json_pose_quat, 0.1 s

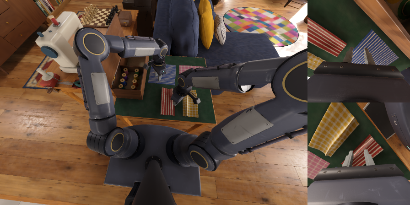R 326 -111 85, 0 0 -100, -76 65 0, 34. L 509 25 83, 0 0 -100, 82 57 0, 34. Base. Head 6 64. Camera 34 6 655, 43 4 -90, 10 -99 0
{"right": {"position": [0.326, -0.111, 0.085], "rotation": [0.002, -0.421, 0.907, -0.001], "gripper": 0.034}, "left": {"position": [0.509, 0.025, 0.083], "rotation": [0.000, 0.466, 0.885, -0.002], "gripper": 0.034}, "base": [0.000, 0.000, 0.000], "head": [0.101, 1.122]}

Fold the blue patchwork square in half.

{"right": {"position": [0.350, -0.112, 0.085], "rotation": [0.001, -0.486, 0.874, 0.000]}, "left": {"position": [0.517, 0.042, 0.080], "rotation": [0.000, 0.537, 0.843, -0.001]}}
